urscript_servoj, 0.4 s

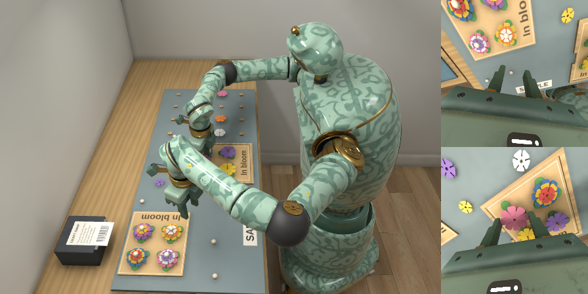R joints 106 1 -81 83 -137 123 59, 519 59 69, 0 -1 -100, -34 -94 1, 57. L joints 136 58 -108 102 145 -115 51, 532 319 140, -3 -1 -100, -48 -88 3, 39. Torso joints 149. Base. Camera 407 907 924, 4 -73 -68, -100 -4 -2
servoj([1.8536, 0.0136, -1.4130, 1.4430, -2.3826, 2.1479, 1.0212]) # right
rq_move(123) # right
servoj([2.3820, 1.0127, -1.8821, 1.7734, 2.5377, -2.0111, 0.8941]) # left
rq_move(166) # left
set_torso([0.149])
set_base([0.000, 0.000, 0.0000])

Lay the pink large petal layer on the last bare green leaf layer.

servoj([1.8407, -0.0032, -1.4108, 1.4273, -2.3884, 2.1330, 1.0351]) # right
rq_move(132) # right
set_base([0.000, 0.000, -0.0001])
